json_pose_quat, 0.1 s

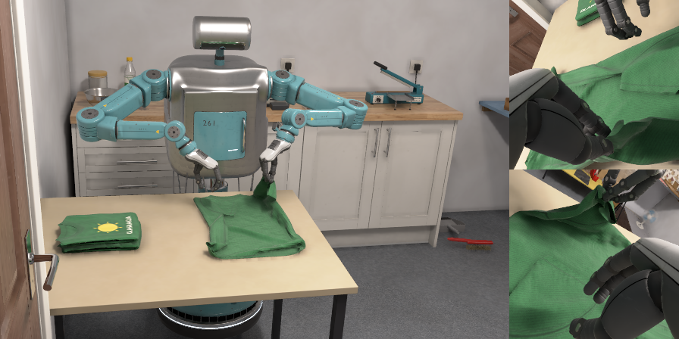R 374 -77 88, -3 5 -100, 46 89 3, 30, tips 15 24 124, 21 69 125, 4 69 125. L 410 128 125, -2 4 -100, -56 82 5, 0, tips 15 -36 125, 21 -50 126, 4 -48 125. Base. Camera 2229 -354 856, -91 22 -35, 21 98 5
{"right": {"position": [0.374, -0.077, 0.088], "rotation": [0.020, -0.238, -0.971, -0.021], "gripper": 0.030, "thumb": [0.015, 0.024, 0.124], "index": [0.021, 0.069, 0.125], "middle": [0.004, 0.069, 0.125]}, "left": {"position": [0.410, 0.128, 0.125], "rotation": [0.006, 0.295, -0.955, -0.022], "gripper": 0.000, "thumb": [0.015, -0.036, 0.125], "index": [0.021, -0.050, 0.126], "middle": [0.004, -0.048, 0.125]}, "base": [0.000, 0.000, 0.000]}

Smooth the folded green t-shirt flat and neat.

{"right": {"position": [0.373, -0.058, 0.080], "rotation": [0.012, -0.222, -0.975, -0.024], "gripper": 0.031}, "left": {"position": [0.409, 0.148, 0.123], "rotation": [0.007, 0.296, -0.955, -0.025], "thumb": [0.016, -0.049, 0.122], "index": [0.020, -0.043, 0.123], "middle": [0.004, -0.046, 0.124]}}
